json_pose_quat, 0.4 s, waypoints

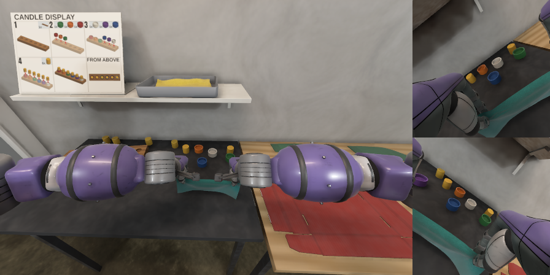R 504 -101 109, 7 -1 -100, 100 -4 7, 0, tips 14 33 124, 20 47 125, 4 49 125, -13 47 122. L 513 87 109, 7 0 -100, -100 4 -7, 0, tips 15 -35 123, 21 -49 125, 4 -50 124, -13 -47 121. Base. Head 0 35. Camera 172 0 537, 82 0 -57, 0 -100 0
{"right": {"position": [0.504, -0.101, 0.109], "rotation": [0.026, 0.721, 0.692, 0.023], "gripper": 0.000, "thumb": [0.014, 0.033, 0.124], "index": [0.020, 0.047, 0.125], "middle": [0.004, 0.049, 0.125], "ring": [-0.013, 0.047, 0.122]}, "left": {"position": [0.513, 0.087, 0.109], "rotation": [0.025, -0.691, 0.722, -0.027], "gripper": 0.000, "thumb": [0.015, -0.035, 0.123], "index": [0.021, -0.049, 0.125], "middle": [0.004, -0.050, 0.124], "ring": [-0.013, -0.047, 0.121]}, "base": [0.000, 0.000, 0.000], "head": [0.001, 0.612]}

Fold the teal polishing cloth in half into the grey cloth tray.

{"right": {"position": [0.506, -0.101, 0.174], "rotation": [0.023, 0.721, 0.692, 0.019], "thumb": [0.016, 0.046, 0.121], "index": [0.020, 0.040, 0.122], "middle": [0.005, 0.047, 0.124]}, "left": {"position": [0.512, 0.088, 0.174], "rotation": [0.018, -0.693, 0.720, -0.021], "thumb": [0.016, -0.043, 0.121], "index": [0.021, -0.042, 0.122], "middle": [0.004, -0.049, 0.123], "ring": [-0.013, -0.048, 0.122]}}
